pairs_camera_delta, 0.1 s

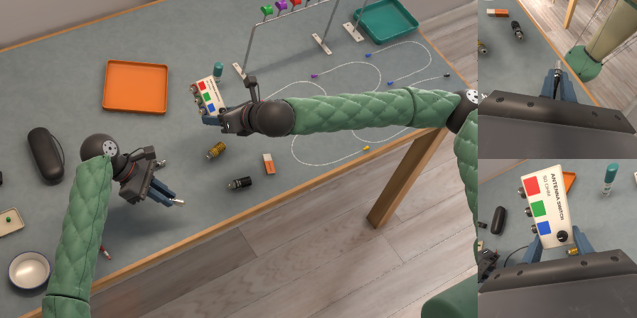R -56 -108 1813, -67 -8 74, 71 -37 60, 55. L -168 94 1749, 69 52 50, -19 80 -57, 12. Camera 2396, 16 -55 -82

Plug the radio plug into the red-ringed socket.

R: position x=+0 y=+0 z=+0 rotation rx=+0.1 ry=-0.1 rz=+0.1 grip=-10 | L: position x=+3 y=-48 z=-18 rotation rx=+0.9 ry=-5.6 rz=-5.8 grip=-12
